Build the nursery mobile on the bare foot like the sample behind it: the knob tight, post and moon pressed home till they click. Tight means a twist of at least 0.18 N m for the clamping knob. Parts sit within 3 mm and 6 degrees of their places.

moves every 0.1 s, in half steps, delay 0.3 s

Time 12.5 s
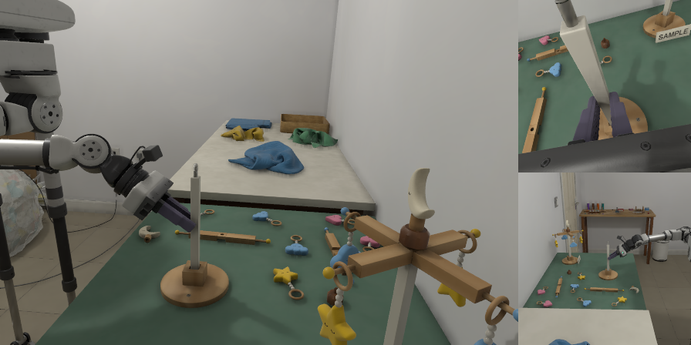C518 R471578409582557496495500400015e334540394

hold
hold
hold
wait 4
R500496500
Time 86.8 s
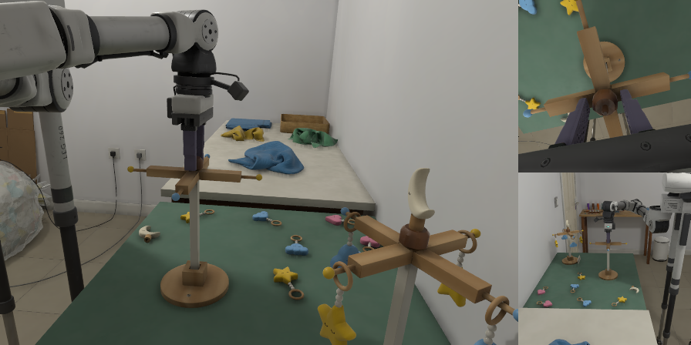C518 R471548408500600500513500401044e416502336

R500500500500384502500e502500500
R500500500500386500500e498498500
R500500500500386500500
R498500500500386502500e500498500
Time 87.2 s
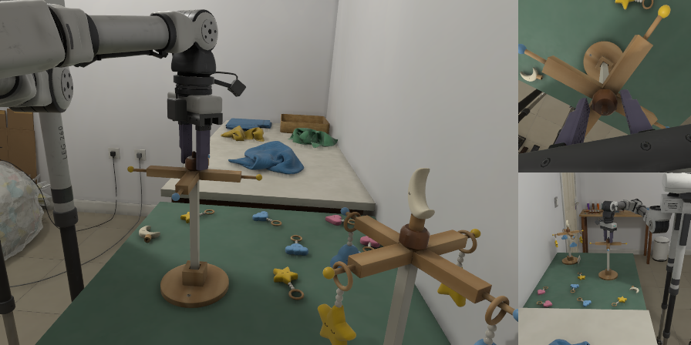C518 R470548408500600500581500441044e417502336

R500500500502384502500e500500500
R500500500500384500500e496496499
R500500500502384500500e498496502
R500500500500386500500
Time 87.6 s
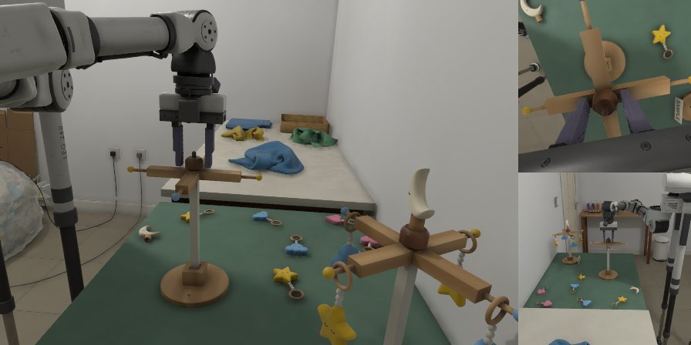C518 R470548408500600500598500517044e416502337

R500500500500410502500
R500500500500452500500
hold
R500500500
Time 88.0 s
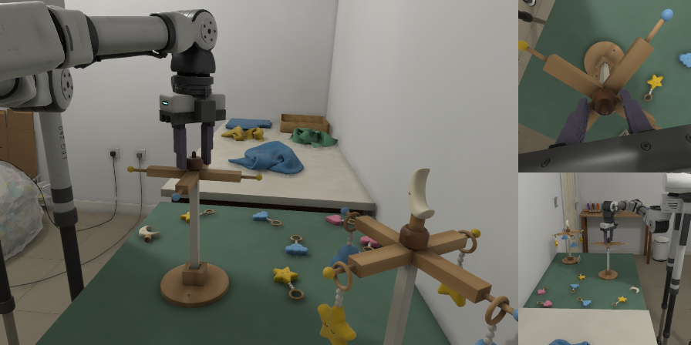C518 R470548408500600500560500580044e417504336

R500500502500500500460
R500500500500500502460
R500500500500500502460
hold
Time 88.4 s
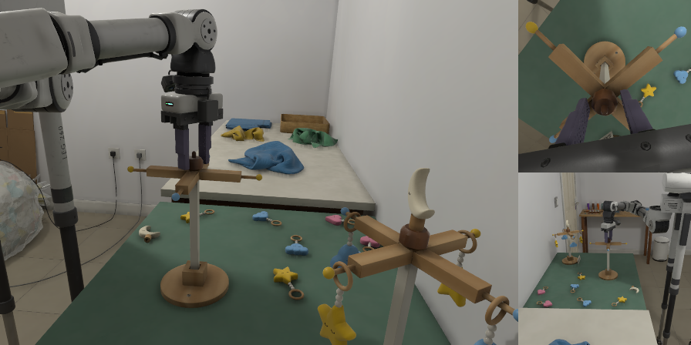C518 R470548408500600500554500584044e417504336

hold
hold
R500500500500500498468
hold
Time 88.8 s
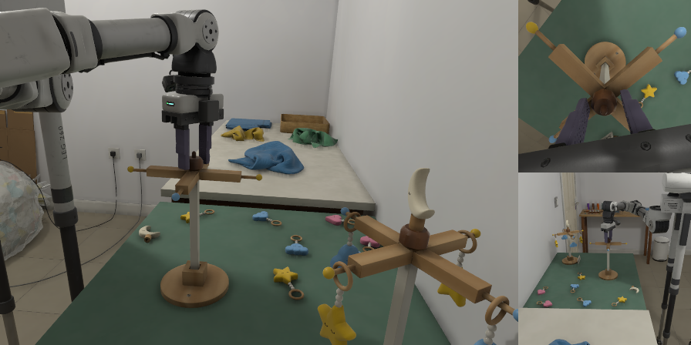C518 R470548408499600500554501584032e417504336

R500500500500524500500
R500500500500568500500
R500500500500600498500
R500500500500612498500
